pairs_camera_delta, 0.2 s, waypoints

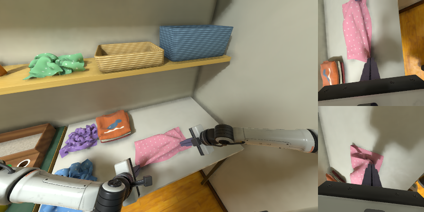R 138 217 609, -42 43 80, 36 89 -29, 2. L -104 303 512, 6 28 96, 35 89 -28, 2. Base. Head -12 40. Camera 1376, 0 -77 -64

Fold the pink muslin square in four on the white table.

R: position x=+0 y=-2 z=-1 rotation rx=+0.0 ry=+0.1 rz=+0.0 grip=+14 | L: position x=-2 y=+0 z=-3 grip=+14 | base forward=+0 left=+0 turn_left=+0.0 | head pan=+0.2 tilt=-0.3
